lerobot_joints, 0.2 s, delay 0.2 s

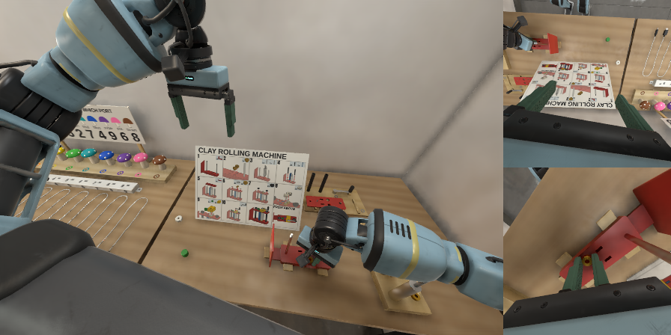R joints 83 27 -96 103 -113 79 -81, 402 -88 35, 1 1 -100, 34 94 1, 18. L joints 121 44 -73 99 -73 115 -119, 440 235 435, 0 0 -100, 0 100 0, 110. Torso joints 485. Base. Camera 136 26 616, 72 24 -65, 31 -95 0
{"right_j1.pos": 83.5, "right_j2.pos": 27.4, "right_j3.pos": -95.6, "right_j4.pos": 103.4, "right_j5.pos": -112.9, "right_j6.pos": 79.3, "right_j7.pos": -81.1, "right_grip.pos": 17, "left_j1.pos": 120.8, "left_j2.pos": 43.5, "left_j3.pos": -73.1, "left_j4.pos": 98.5, "left_j5.pos": -73.2, "left_j6.pos": 114.9, "left_j7.pos": -119.5, "left_grip.pos": 100, "t1.pos": 485.1, "forward.pos": 0.0, "left.pos": 0.0, "turn_left.pos": 0.0}

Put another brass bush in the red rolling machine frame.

{"right_j1.pos": 83.5, "right_j2.pos": 27.5, "right_j3.pos": -95.6, "right_j4.pos": 103.5, "right_j5.pos": -113.0, "right_j6.pos": 79.4, "right_j7.pos": -81.0, "right_grip.pos": 26, "left_j1.pos": 120.8, "left_j2.pos": 43.5, "left_j3.pos": -73.2, "left_j4.pos": 98.5, "left_j5.pos": -73.2, "left_j6.pos": 114.9, "left_j7.pos": -119.5, "left_grip.pos": 100, "t1.pos": 485.1, "forward.pos": 0.0, "left.pos": 0.0, "turn_left.pos": 0.0}
